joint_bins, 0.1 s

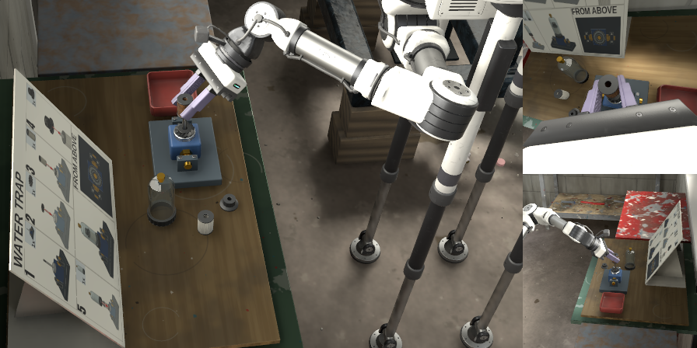R joints -91 105 74 128 113 72 -69, 718 212 156, 68 30 -67, 40 -91 0, 28. Torso joints 593. Base. Camera 768 1371 1338, -12 -64 -76, -99 9 7

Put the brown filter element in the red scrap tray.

131 131 123 127 123 130 130 36 128 128 128 128
